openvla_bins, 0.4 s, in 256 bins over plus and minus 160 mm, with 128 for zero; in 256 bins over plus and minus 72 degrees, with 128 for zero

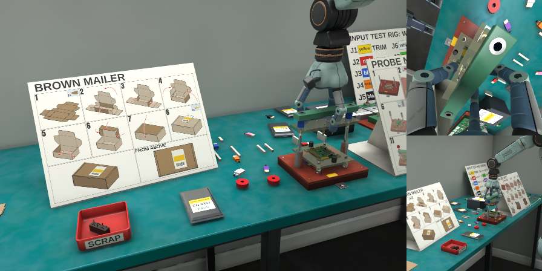R 295 -37 783, 5 92 40, -29 -36 88, 56, tips 0 -42 147, 28 18 146, -28 17 146. Base. Camera 424, -5 -92 -39

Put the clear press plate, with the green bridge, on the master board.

128 135 131 128 128 128 72 128 128 128 128 128 128 128 128 128 128 128 128
